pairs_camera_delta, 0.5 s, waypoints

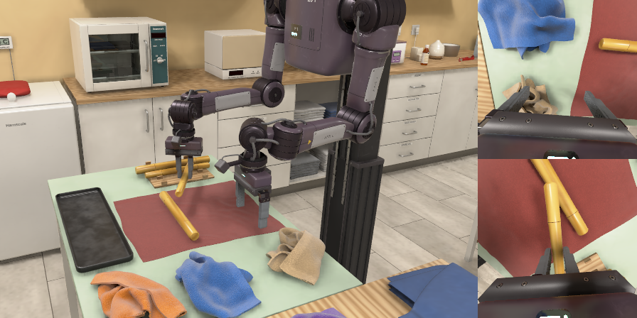R -172 49 1470, -2 92 38, -100 -4 5, 23. L 31 134 1164, -2 93 38, -45 -35 83, 110. Base. Camera 1482, 2 -93 -38

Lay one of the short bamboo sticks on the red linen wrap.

R: position x=+33 y=+44 z=-90 rotation rx=+0.3 ry=-22.3 rz=-9.2 grip=-3 | L: position x=+0 y=+0 z=+0 rotation rx=+0.0 ry=+0.0 rz=+0.1 | base forward=+0 left=+0 turn_left=+0.0
